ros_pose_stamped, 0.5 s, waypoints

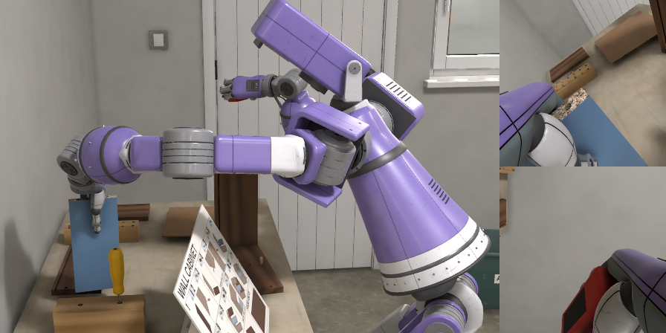R 541 -322 391, 67 -66 -34, 74 66 17, 35, tips 3 22 122, 21 69 125, 5 75 126, -14 65 122. L 583 309 203, 0 0 -100, -52 85 0, 11, tips 16 -32 125, 20 -58 126, 3 -56 125, -13 -53 122. Base. Camera -364 1483 791, 41 -86 -29, -90 -43 -1
right_pose: {position: {x: 0.5406, y: -0.3218, z: 0.3909}, orientation: {x: 0.378, y: 0.725, z: -0.171, w: 0.550}}
right_gripper: {position: 0.0349}
right_thumb: {thumb_x: 0.0035, thumb_y: 0.0217, thumb_z: 0.1225}
right_index: {index_x: 0.0213, index_y: 0.0685, index_z: 0.1250}
right_middle: {middle_x: 0.0054, middle_y: 0.0745, middle_z: 0.1258}
right_ring: {ring_x: -0.0143, ring_y: 0.0655, ring_z: 0.1216}
left_pose: {position: {x: 0.5834, y: 0.3094, z: 0.2029}, orientation: {x: -0.273, y: 0.962, z: -0.001, w: 0.002}}
left_gripper: {position: 0.0105}
left_thumb: {thumb_x: 0.0155, thumb_y: -0.0319, thumb_z: 0.1245}
left_index: {index_x: 0.0198, index_y: -0.0584, index_z: 0.1258}
left_middle: {middle_x: 0.0033, middle_y: -0.0564, middle_z: 0.1251}
left_ring: {ring_x: -0.0130, ring_y: -0.0532, ring_z: 0.1220}
base: {forward: 0.0000, left: 0.0000, turn_left: 0.000}

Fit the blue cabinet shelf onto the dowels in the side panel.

right_pose: {position: {x: 0.5400, y: -0.3218, z: 0.3916}, orientation: {x: 0.378, y: 0.725, z: -0.171, w: 0.550}}
right_gripper: {position: 0.0201}
right_thumb: {thumb_x: 0.0122, thumb_y: 0.0697, thumb_z: 0.1004}
right_index: {index_x: 0.0200, index_y: 0.0402, index_z: 0.1132}
right_middle: {middle_x: 0.0048, middle_y: 0.0549, middle_z: 0.1191}
right_ring: {ring_x: -0.0126, ring_y: 0.0611, ring_z: 0.1205}
left_pose: {position: {x: 0.5219, y: 0.2310, z: 0.2430}, orientation: {x: -0.268, y: 0.962, z: 0.019, w: 0.056}}
left_gripper: {position: 0.0000}
left_thumb: {thumb_x: 0.0155, thumb_y: -0.0538, thumb_z: 0.1165}
left_index: {index_x: 0.0197, index_y: -0.0441, index_z: 0.1206}
left_middle: {middle_x: 0.0041, middle_y: -0.0514, middle_z: 0.1226}
left_ring: {ring_x: -0.0124, ring_y: -0.0497, ring_z: 0.1206}
base: {forward: 0.0001, left: -0.0002, turn_left: 0.000}
